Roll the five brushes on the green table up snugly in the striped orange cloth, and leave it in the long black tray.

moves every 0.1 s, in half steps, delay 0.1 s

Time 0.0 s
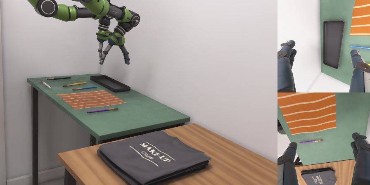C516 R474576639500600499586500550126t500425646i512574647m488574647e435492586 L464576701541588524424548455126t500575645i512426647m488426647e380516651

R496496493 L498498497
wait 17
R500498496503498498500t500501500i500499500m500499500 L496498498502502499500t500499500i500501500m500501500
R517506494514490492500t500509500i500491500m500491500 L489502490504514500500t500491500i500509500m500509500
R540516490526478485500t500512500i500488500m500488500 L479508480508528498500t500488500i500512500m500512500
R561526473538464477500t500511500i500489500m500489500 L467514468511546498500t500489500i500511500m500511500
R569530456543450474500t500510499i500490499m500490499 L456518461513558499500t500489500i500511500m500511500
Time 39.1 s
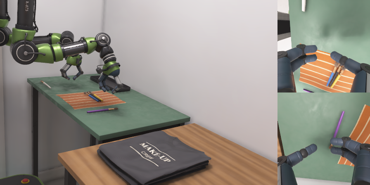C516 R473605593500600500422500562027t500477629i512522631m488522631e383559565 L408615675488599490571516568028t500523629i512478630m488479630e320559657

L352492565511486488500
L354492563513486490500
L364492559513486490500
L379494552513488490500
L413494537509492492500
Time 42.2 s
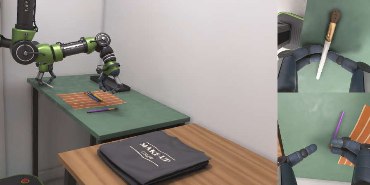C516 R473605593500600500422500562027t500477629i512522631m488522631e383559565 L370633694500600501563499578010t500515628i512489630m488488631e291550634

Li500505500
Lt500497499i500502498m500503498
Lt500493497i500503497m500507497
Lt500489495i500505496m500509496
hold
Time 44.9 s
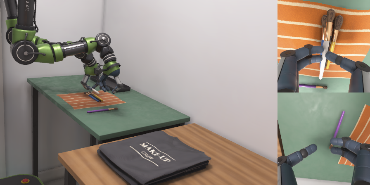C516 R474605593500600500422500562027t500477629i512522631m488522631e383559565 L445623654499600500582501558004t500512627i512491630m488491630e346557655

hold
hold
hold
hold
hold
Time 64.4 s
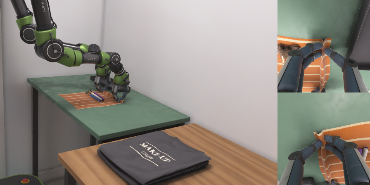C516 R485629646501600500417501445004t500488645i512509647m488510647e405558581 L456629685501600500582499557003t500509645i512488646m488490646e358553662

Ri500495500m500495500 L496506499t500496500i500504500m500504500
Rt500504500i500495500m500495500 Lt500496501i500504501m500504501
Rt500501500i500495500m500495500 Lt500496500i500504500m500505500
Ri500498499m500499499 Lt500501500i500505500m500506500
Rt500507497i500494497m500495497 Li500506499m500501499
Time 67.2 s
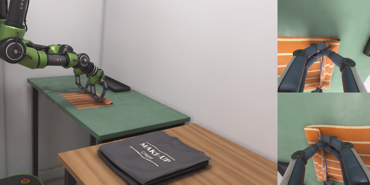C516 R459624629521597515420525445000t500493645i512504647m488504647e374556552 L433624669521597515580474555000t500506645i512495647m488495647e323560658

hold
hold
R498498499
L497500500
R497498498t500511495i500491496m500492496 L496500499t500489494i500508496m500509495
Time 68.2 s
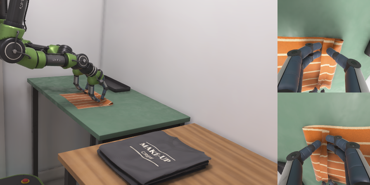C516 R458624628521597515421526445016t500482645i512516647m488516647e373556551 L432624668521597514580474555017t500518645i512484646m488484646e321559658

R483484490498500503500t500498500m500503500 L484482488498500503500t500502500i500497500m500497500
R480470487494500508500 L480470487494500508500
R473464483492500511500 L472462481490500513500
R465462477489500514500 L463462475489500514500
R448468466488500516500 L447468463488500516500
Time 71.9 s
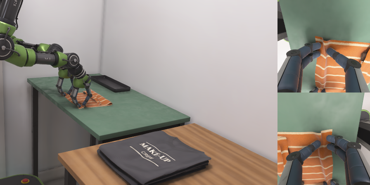C516 R437629613500600501418501443010t500486645i512514646m488513646e366552542 L410629652500600500582500557011t500514645i512486646m488486646e312559660

Rt500504501i500496501m500496501 Lt500496501i500504501m500504501
Rt500504501i500497501m500496501 Li500503501m500504501
Rt500504501i500496501m500496501 Lt500496501i500504501m500504501
Rt500505500i500495500m500495500 Lt500495500i500505500m500505500
Rt500505500i500495500m500495500 Lt500495500i500505500m500505500
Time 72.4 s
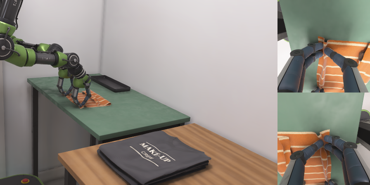C516 R437629613501600501418501443000t500491646i512508647m488508647e366552542 L410629652500600500582500557000t500509646i512492647m488492647e312559660

Rt500505500i500495500m500495500 Lt500495500i500505500m500505500
Rt500500499i500495500m500494500 Lt500501500i500505500m500506500
Rt500502499i500496499m500498499 Li500506499m500502499
Rt500508497i500495498m500494497 Lt500495498i500504498m500504498
Rt500513495i500492496m500492496 Lt500489496i500506497m500507497
Rt500516493i500490495m500489495 Lt500485493i500509495m500510495
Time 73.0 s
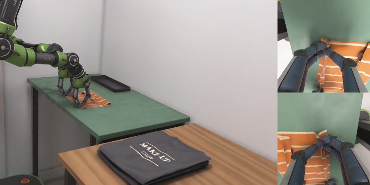C516 R437629613500600501418501443000t500492646i512505647m488505647e366552542 L409629652500600500582500557000t500508646i512496647m488495647e312559660

Ri500489495 Lt500485493i500511495m500511495
hold
hold
R508492503 L505490506i500510495
R516472509 L515472514
R528446519 L527446520
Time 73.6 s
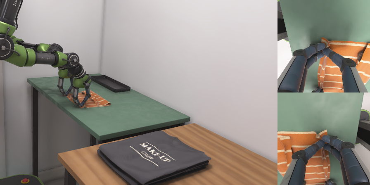C516 R437628613500600500418500443000t500494646i512505647m488505647e366552542 L410629652500600500582500557000t500506645i512495647m488495647e312559660

R534426525 L534426525
R539420529 L539418529
R543420529 L543420532
R551426535497498500500 L550428537499500502500
R557436540496500502500 L558436543
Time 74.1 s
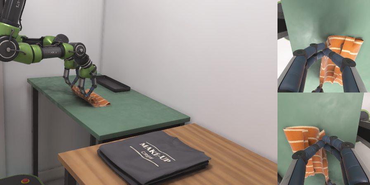C516 R445615618500600500418500443000t500494646i512505647m488505647e369554547 L417615658500600500582500557000t500506645i512495647m488495647e317559659

R567448547496502505500 L567448547496500505500
R572460551494504508500 L572460554497500508500
R575474553493506510500 L575476556494500511500
R577490554492506511500 L578490556492500511500
R578510553490506513500 L577508554490500513500
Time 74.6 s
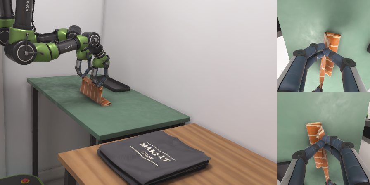C516 R460604629495600496417494445000t500494646i512505647m488505647e387559565 L433604669495600496582506557000t500506645i512495647m488495647e338559658

R575526550492506514500 L573524552490500513500
R567546544492504514500 L564544548492500511500
R556560539493502512500 L556560542492500511500
R545574531492502511500 L543576532492500511500
R533580522493500510500 L534582525492500511500
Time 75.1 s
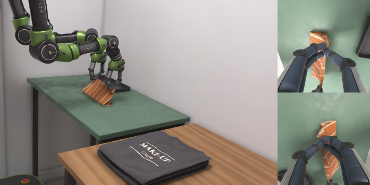C516 R474611639485598491416483448000t500494646i512505647m488505647e402559578 L446610678486598490581517556000t500506645i512495646m488495647e354555662

R521576515493500510500 L521576518493500510500
R513562510495500506500 L512562511495500506500
R506538505 L504540505
R500518500499500502500
hold
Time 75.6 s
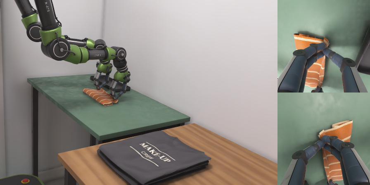C516 R479626642478597486418474450000t500494646i512505647m488505647e411556585 L452625682479597485579526555000t500506645i512495646m488495647e366550665

hold
R498498499
hold
Rt500510495i500493496m500492496 Lt500490495i500506497m500507496
Rt500491500i500511500m500510500 Lt500509500i500489501m500489500
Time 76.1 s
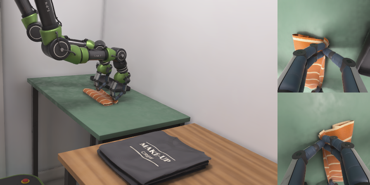C516 R479626642478597486418474449000t500494646i512505647m488505647e411556586 L452626682479597485579525555000t500506645i512495646m488495647e366550665

Rt500473501i500526501m500529501 Lt500528501i500473501m500471501
Rt500467501i500533501m500534500 L498498499t500534501i500467501m500466501
Rt500473500i500524500 Lt500528500i500473500m500473500
Rt500484499i500517499m500515499 Li500484499m500485499
Rm500507499
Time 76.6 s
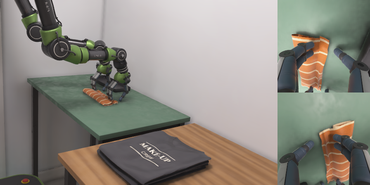C516 R479626642478597486418474449057t500462646i512535648m488537647e411556585 L452626682479597485579525555060t500539646i512463648m488462648e366550665

Rt500497499 Lm500497499
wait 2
L497498500
hold
R500490500501500498500 L497488500501500498500
R500480500504500495500 L499474502504500495500
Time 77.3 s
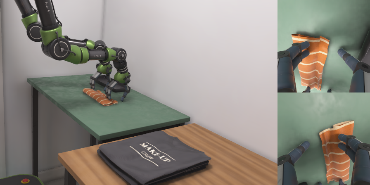C516 R479626642478597486418474449068t500457645i512542647m488542647e411556585 L452626682479597485579525555068t500543646i512458647m488458646e366550665

R499466502506500492500 L500458497507500490500
R496458502506500489500 L497448488511500486500
R486456502507496488500 L487448463513500482500
R470460500509494484500 L471460431515500479500
R446466499512492484500 L461472411514500478500
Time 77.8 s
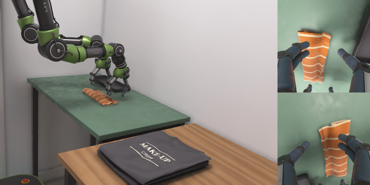C516 R479619643485598490417482448068t500457645i512542647m488542647e407557583 L451617679488599492581515557068t500543646i512458647m488458646e359553663

R421474496514492481500 L458480406514500478500
R408480496513494482500 L466484425510500483500
R411484496511496481500
R434488498510498487500
R463494500 L500500497
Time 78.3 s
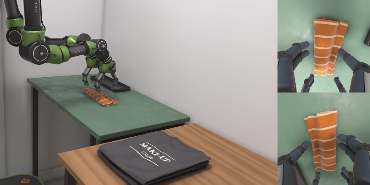C516 R463614642499600498418498443068t500457645i512542647m488542647e393560570 L445613664501600500582500557068t500543646i512458647m488458646e344558657

hold
hold
hold
hold
hold
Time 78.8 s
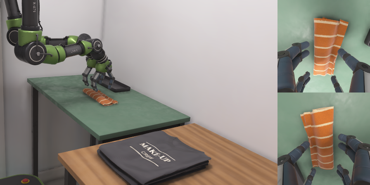C516 R460613642500600500418500443068t500457645i512542647m488542647e389560567 L445613664500600500582500557068t500543646i512458647m488458646e344558657

hold
R490522497 L488522499
R482542497 L481542496
R480554497 L476554495502498501500
R483548500 L482548497
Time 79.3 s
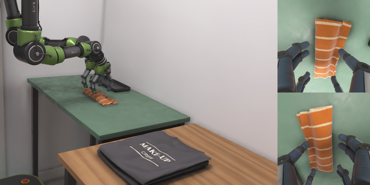C516 R458619642500600500418500443068t500457645i512542647m488542647e388559565 L443619664500600500582500557068t500543646i512458647m488458646e342558657

R488542499 L490540497
R493538500 L494538498
R497534498 L496534499
R498528499 L497530500
R498520499 L498520499
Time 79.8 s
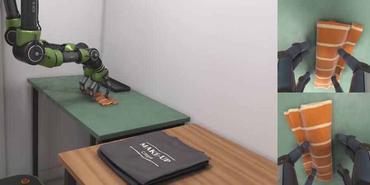C516 R457627642500600500418500443068t500457645i512542647m488542647e388559565 L442627663500600500582500558068t500543646i512458647m488458646e342558657

R497508500500500500500
R497502500 L498502499
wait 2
Rt500504500i500496500m500496500 Lt500496500i500504500m500504500
Rt500505500i500495500m500495500 Lt500495500i500505500m500505500
Rt500505500m500495500 Lt500495500i500505500m500505500
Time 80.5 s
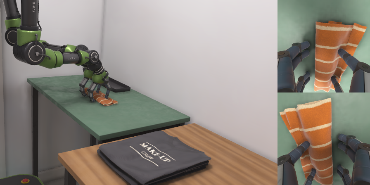C516 R457629642500600500418500443067t500458645i512541647m488542647e388559566 L442628663500600500582500558067t500543646i512459647m488458646e342558657

Rt500505500i500495500m500495500 Lt500495500i500505500m500505500
Rt500505500i500495500m500495500 Lt500495500i500505500m500505500
Rt500505500i500495500m500495500 Lt500495500i500505500m500505500
Rt500505500i500495500m500495500 Lt500495500i500505500m500505500
Rt500505500i500494500m500495500 Lt500495500i500506500m500505500
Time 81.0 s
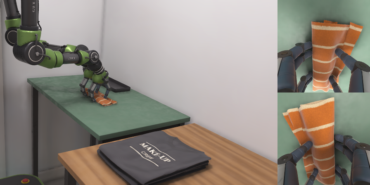C516 R457628642500600500418500443052t500465645i512534647m488534647e388559566 L442628663500600500582500558052t500535646i512466647m488466647e342558657

Rt500505500i500494500m500495500 Lt500495500m500505500
Rt500505500i500494500m500495500 Lt500499500i500506500m500505500
Rt500505500i500494500m500495500 Li500506499m500505500
Rt500501500i500493499m500494500 Li500507499m500506499
Ri500493499 Lt500499499i500507499
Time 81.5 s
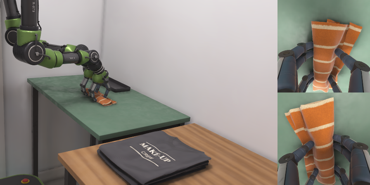C516 R457628642500600500418500443044t500468646i512529648m488530647e388559566 L442628663500600500582500558049t500536646i512470647m488470647e342558657

Ri500493499m500494499 Lm500506500
Rt500501499i500493499m500494499 Lt500499499i500506499
Rm500494499 Lt500499500i500506499m500505500
Rt500501500i500493500m500494500 Lt500499500m500506499
Rt500501500m500494500 Lt500500501i500506499m500506499
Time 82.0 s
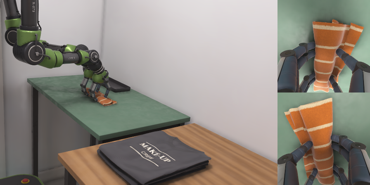C516 R457628642500600500418500443043t500464645i512524647m488525647e388559566 L442628663500600501582500558048t500539645i512474647m488474647e342558657

Rt500501500i500493499 Li500506500m500506500
Rt500501500i500492499m500493499 Lt500499500m500506500
Rt500501500i500492499m500493499 Lt500500499i500506500m500506500
Rt500501500i500492499m500493499 Li500507499m500507499
Rt500501500i500492499m500493499 Lt500499500i500507499m500508499
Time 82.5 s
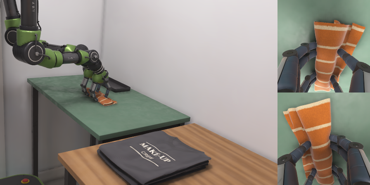C516 R457628642500600500418500443043t500460646i512520648m488521647e388559565 L442628663500600501582500558048t500543645i512477648m488478648e342558657

Rt500501500i500496499m500493499 Lt500499500i500507499m500508499
Rt500500499m500493499 Lt500499500i500507499
Rm500493499 Lt500499500i500507499m500508499
Rt500501500m500493499 Lt500499500i500507499m500508499
Rm500493499 Li500506499m500507499
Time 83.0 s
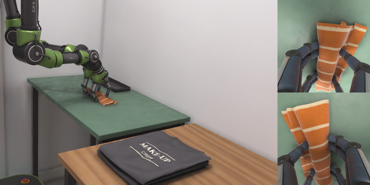C516 R457628642500600500418500443042t500457645i512517647m488516647e388559566 L442628663500600501582500558045t500545645i512484647m488484647e342558657

Rt500499501m500494500 Li500505500m500506500
Rm500495500 Li500505500m500506499
Rm500495500 Li500505500m500506499
Rm500494500 Li500505500m500506500
Rm500494500 Li500506500m500506500
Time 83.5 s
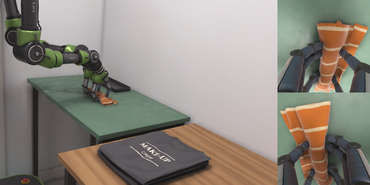C516 R457628642500600500418500443039t500456646i512516647m488508647e388559566 L442628663500600500582500558038t500546645i512491647m488491647e342558657

Rm500493499 Lt500499500i500506499m500507499
Rt500502499i500497499m500496498 Li500507499m500507498
Rt500508499i500494498m500494497 Lt500496500i500504498m500505498
Rt500512499i500491497m500492496 Lt500491500i500506497m500507497
Rt500513499i500492497m500490495 Lt500486500i500508496m500510496
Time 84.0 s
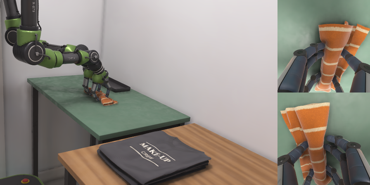C516 R457628642500600500418500443036t500456645i512514646m488505647e388559566 L442628663500600500582500558037t500549645i512495647m488495648e342558657

Rt500512499i500494498m500489495 Lt500485500i500509496m500510495
Rt500511499i500495499m500489496 Lm500509496
Rm500489496 Lt500487499m500509496
Rt500509499i500496500m500490497 Lt500488499i500507497m500509496
Rt500509499
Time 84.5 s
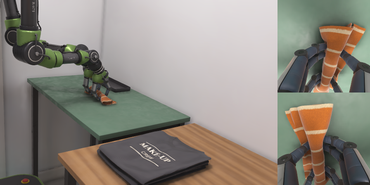C516 R457628642500600500418500443021t500464645i512504644m488502646e388559565 L442628663500600501582499558027t500543645i512499645m488498646e342558657

Ri500497500 Li500507497
Rt500510498 Lt500489499
Ri500497499 Lt500489499i500507498m500509497
Ri500496499
Ri500495498
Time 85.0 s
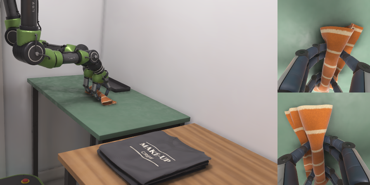C516 R457628642500600500418500443021t500465644i512504645m488503647e388559566 L442628663500600501582499558023t500541645i512502645m488500646e342558657

Lt500489499
Rt500510499 Li500506497
R498500499 L497502500m500508496
R498490499 L497494500
R498480499 L497482500
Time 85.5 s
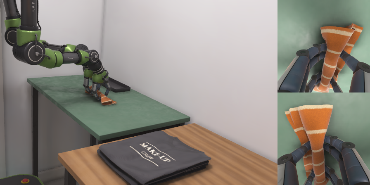C516 R457628642500600500418500443020t500466645i512504645m488502647e388559565 L442627663500600501582499558022t500540645i512502645m488501646e342558657

R500464500500500497500 L497468500501500498500t500489499
R500448500502500494500i500495498 L498450499504500495500t500490499
R500424500506500492500t500507499i500495499 L500426500506500492500t500492499i500503499
R500408507508500489500 L500408507508500489500
R498408536510500487500 L495406536510500487500
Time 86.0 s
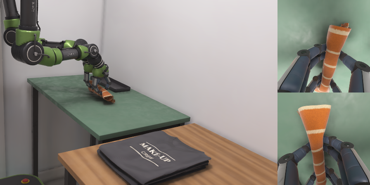C516 R457618642503600502418504443012t500471644i512501645m488498646e387559564 L442618664503600503582496558011t500532644i512505644m488504645e340558657

R495424571508498489500t500507499i500495498 L493422570508500489500t500494499
R491454606506498492500 L490452604506498492500
R490480624504498495500 L488478623505498494500
R488494633504498495500 L487494632
R487498635 L486498634504498495500t500498501i500498501m500499500
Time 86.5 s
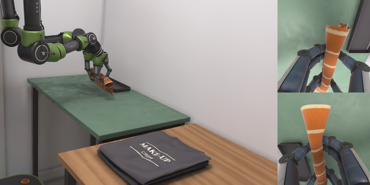C516 R456606663510599507419512442011t500471645i512501645m488499646e394559574 L441606684510599507581488558011t500532644i512504644m488503645e336559659

R485498634504498495500 L484498632504498495500t500494500i500501500m500503499
R486498634 L484496632504496495500t500490499i500504498m500506497
R487498632504498495500 L485498631t500490498
R487498628 L485498628504498495500
R490500614502498497500 L487498615504498495500i500506497
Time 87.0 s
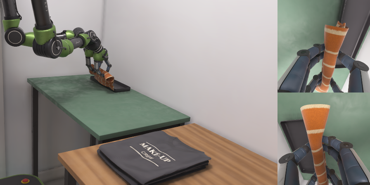C516 R454606692513599509421516441011t500471645i512500645m488499646e401555596 L438606712512599509579485559011t500529645i512502646m488501646e338559663

R491498593504498498500 L488498593
R493498557 L493496557
L497496525503498500500
hold
hold
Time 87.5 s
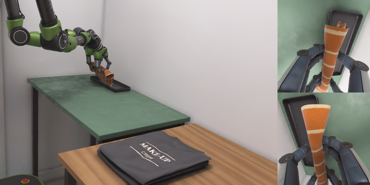C516 R453606705514599510421517441011t500471645i512500645m488499646e403551606 L437606725514599510579483559010t500529645i512502646m488501646e340558666

hold
hold
hold
hold
R501500498
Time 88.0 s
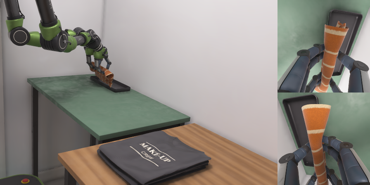C516 R453606704514599510421517441011t500471645i512501645m488499646e403551606 L437606725514598511578483560010t500529644i512503645m488501646e340558666

hold
hold
L500498497
R500498497
hold
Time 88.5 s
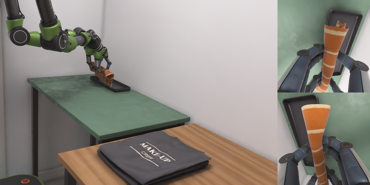C516 R453607704514599510421517441011t500472644i512501645m488499646e404551606 L437606725514598511578483560010t500529644i512503645m488501646e340558666

hold
R508512503 L506510502501500498500
R519532512502500497500 L519530512502500497500
R530548520504500495500 L528548519504500495500
R535554523505500494500 L534552525505500494500
R535548523506500492500 L534548525506500492500
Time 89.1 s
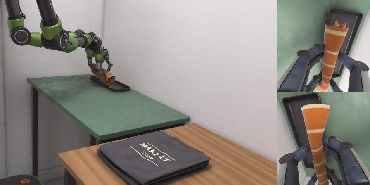C516 R456612707515598511422519441011t500472644i512501645m488499646e406549610 L440611727515598512578481559010t500529644i512503645m488501646e343557668

R535542523507500490500 L534540525507500490500
R535536523507500490500 L532536524507500490500
R533534522507500490500 L534532525508500489500
R533530522507500490500 L532532524507500490500
R532530521507500490500t500507498 L531530523507500490500
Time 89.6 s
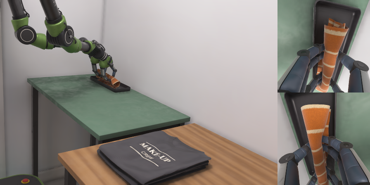C516 R464621712521596516423527442011t500472644i512501645m488499646e410544617 L448620733521596517577473558010t500529644i512503645m488501646e349555671

R527526517507500490500 L524526518506500492500
R520522513506500492500 L519520514507500490500
R511514506505500494500t500506499 L511512508
R504506501
R500502497 L502500501
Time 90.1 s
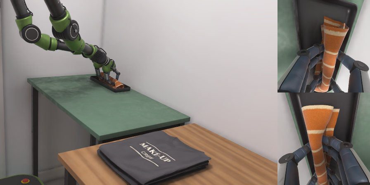C516 R469626716527594520425534443011t500472644i512500645m488499646e413539624 L453625737527594521575466557010t500529644i512503645m488501646e353554673

hold
hold
hold
L500498497
hold
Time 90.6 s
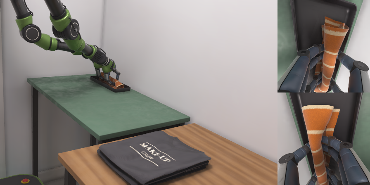C516 R469626717527594520425534443011t500471644i512500645m488499646e413538624 L453626737527594521575466557010t500529644i512503645m488501646e353554674

hold
hold
R498498496499500502500 L500496497499500502500
R500498497496500505500t500505499i500502499m500500498 L500496497498500503500t500494499i500499499m500500498
R500496497t500501500i500517502m500516501 L501494498496500505500t500499500i500482501m500484501
R500496497495500506500t500497501i500528502m500529501 L500494500496500505500t500503501i500470501m500471501
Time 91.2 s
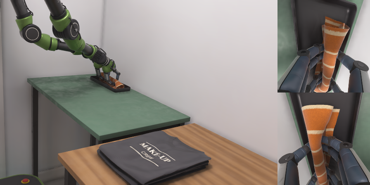C516 R469626716527594520425533443011t500471644i512500645m488499646e413538624 L453625737526594520575467557010t500528644i512502646m488501646e353554674

R498494496495500506500t500495501i500523502m500525501 L500494500496500505500t500505502i500474501
R500492497495500506500t500496501i500518500m500520500 L498494499495500506500t500504501i500480500m500480500
R498492496495500506500i500510500 L500494497495500506500i500490500
R500492497496500505500i500506500m500507500 L500494497495500506500
R500492497496502505500m500505500 L500494497496500505500
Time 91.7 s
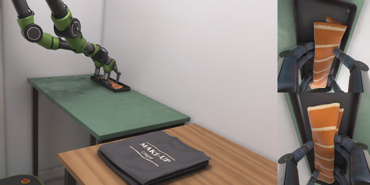C516 R469626716522596517424528442043t500468645i512528646m488528646e414537625 L453625737522596517576472558044t500532646i512471647m488471647e355553675

R500490497496502505500 L498492499496500505500
R500482497m500501500 L498482499
R496470495m500499500 L497472498
R495460494 L494460495
R493452490 L490454493
